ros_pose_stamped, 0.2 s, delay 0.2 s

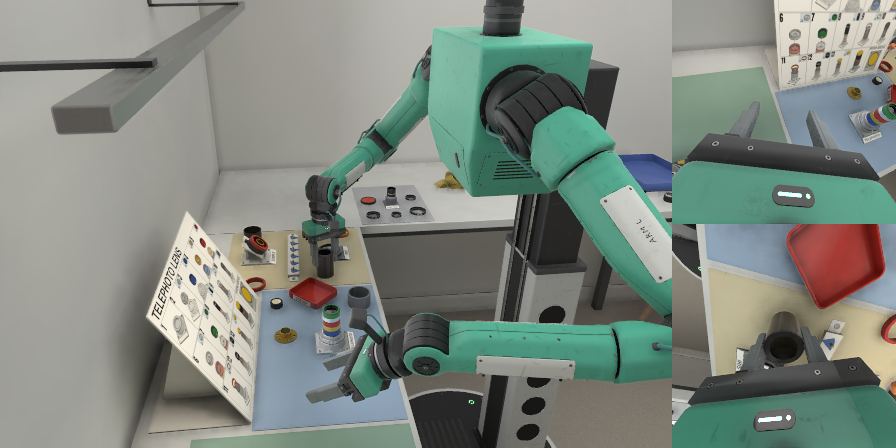R 399 -202 50, -1 0 -100, 92 39 0, 49. L 446 375 149, 74 -35 -58, -42 -91 0, 70. Base. Camera 482 1045 776, -8 -89 -44, -100 10 -1
right_pose: {position: {x: 0.3990, y: -0.2019, z: 0.0497}, orientation: {x: -0.551, y: -0.834, z: 0.001, w: 0.003}}
right_gripper: {position: 0.0492}
left_pose: {position: {x: 0.4456, y: 0.3746, z: 0.1491}, orientation: {x: 0.867, y: -0.192, z: 0.449, w: 0.102}}
left_gripper: {position: 0.0698}
base: {forward: 0.0000, left: 0.0000, turn_left: 0.000}

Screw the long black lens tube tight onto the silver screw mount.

right_pose: {position: {x: 0.3996, y: -0.1954, z: 0.0785}, orientation: {x: -0.502, y: -0.865, z: -0.002, w: 0.002}}
right_gripper: {position: 0.0388}
left_pose: {position: {x: 0.4455, y: 0.3744, z: 0.1492}, orientation: {x: 0.867, y: -0.192, z: 0.449, w: 0.102}}
base: {forward: 0.0001, left: -0.0001, turn_left: 0.000}
